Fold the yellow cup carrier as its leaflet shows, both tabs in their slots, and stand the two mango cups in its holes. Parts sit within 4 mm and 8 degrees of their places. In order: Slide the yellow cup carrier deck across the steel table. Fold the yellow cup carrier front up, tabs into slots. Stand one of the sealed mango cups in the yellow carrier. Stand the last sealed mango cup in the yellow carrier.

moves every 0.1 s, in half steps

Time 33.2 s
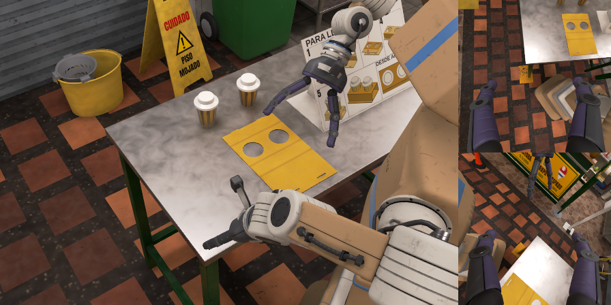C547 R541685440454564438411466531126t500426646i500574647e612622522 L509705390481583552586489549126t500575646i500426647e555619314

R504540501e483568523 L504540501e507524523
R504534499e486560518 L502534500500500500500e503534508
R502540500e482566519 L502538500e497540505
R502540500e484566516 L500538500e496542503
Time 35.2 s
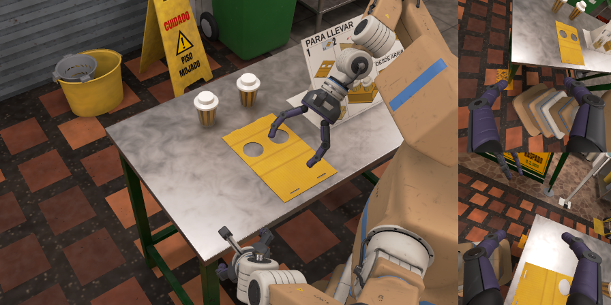C547 R540716456440567457430481569094t500443646i500554647e606659534 L510732394493569572575455549095t500557646i500446647e546650306

R498574599488582473500t500506500i500488500 L539552535548484453500t500494500i500511500e436622442
R498574599489584475500t500507500i500488500 L554552543547490449500t500493500i500511500e441658439
R496574600489584475500t500508500i500488500 L566550552543496448500t500492500i500511500e453680454
R496576600488586473500t500508500i500488500 L571550561541500446500t500492500i500511500
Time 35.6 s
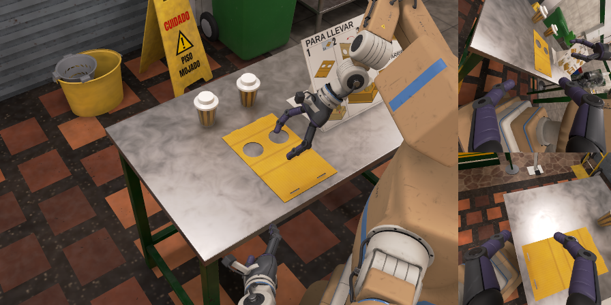C547 R538732478437577488480498598072t500451646i500539647e603657532 L522743405509540591547417531074t500549646i500459647e534682295

R494574600490584473500t500508500i500488500 L566556568537504448500t500492500i500512500
R494574602490584473500t500508500i500495500 L560564570534510451500t500492500i500512500
R494578602488586473500t500508500i500495500e453526484 L558572571526516456500t500493500i500512500
R494576600488584473500t500511500i500497500e456532488 L558574569517522465500t500489500i500506500
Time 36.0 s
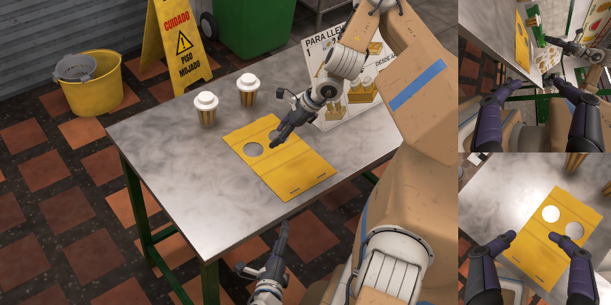C547 R536749500455588515541505591053t500461646i500531647e595661529 L535757420526512596517402508051t500539646i500472647e537729299

R493570596491580475500t500501500 L560578566512526472500t500488500i500506500
R492566592491574477500t500509498i500484496 L561584562509532477500t500488500
R494550572492558483500t500505500i500499500 L555580551504534483500t500496499i500507498
R499534549494540487500t500505500 L552574543501534490500t500487495i500522492
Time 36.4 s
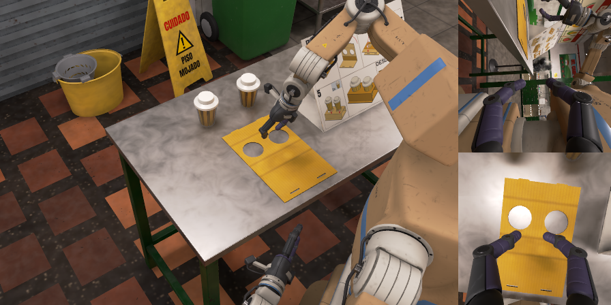C547 R535762517479595525579501561037t500470645i500524645e588670528 L547774432548500588501400499033t500528646i500479646e536750319

R501518524497522492500t500502501 L541560531497528496500t500494499i500508498
R501506508500508498500 L529542518496520501500t500486496i500516494
L516524510496512501500t500503502i500488504
hold
